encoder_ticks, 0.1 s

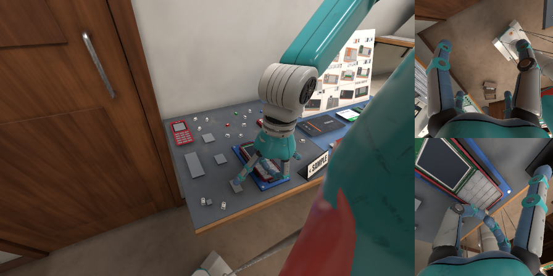R joints 51 73 -106 132 50 -56 -74, 181 -323 842, -15 1 -99, -90 41 14, 2, tips 0 -7 111, 93 0 112, 0 9 111, -91 0 113. L joints 85 54 -58 99 -81 104 -25, 452 199 1199, 0 0 -100, 0 -100 0, 126, tips 0 73 123, 73 0 123, 0 -73 123, -73 0 123. Torso joints 563. Base. Head -45 43. Camera 135 -59 1162, 52 -52 -68, -71 -71 0
2633,2875,836,3553,2616,1410,1209,2,0,-7,111,93,0,112,0,9,111,-91,0,113,3015,2662,1388,3178,1125,3229,1759,126,0,73,123,73,0,123,0,-73,123,-73,0,123,563,0,0,2048,1537,2538

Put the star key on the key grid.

2624,2865,835,3538,2609,1416,1210,1,0,-7,110,96,0,109,0,7,110,-95,0,109,3015,2662,1389,3178,1125,3229,1760,126,0,73,123,73,0,123,0,-73,123,-73,0,123,563,0,0,2048,1537,2538
